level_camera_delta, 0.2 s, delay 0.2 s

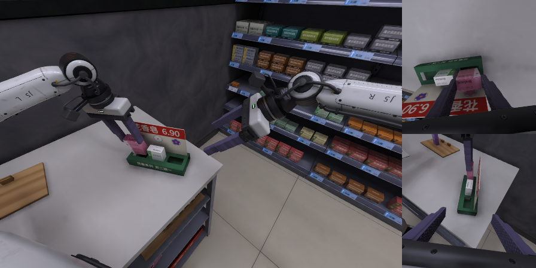R 37 328 355, -71 68 18, 24 0 97, 108. L -246 385 405, 13 98 14, -96 9 25, 57. Base. Head 19 42. Camera 517, 0 67 74, 100 0 0

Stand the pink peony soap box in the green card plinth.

L497509498500500500491 B500500500
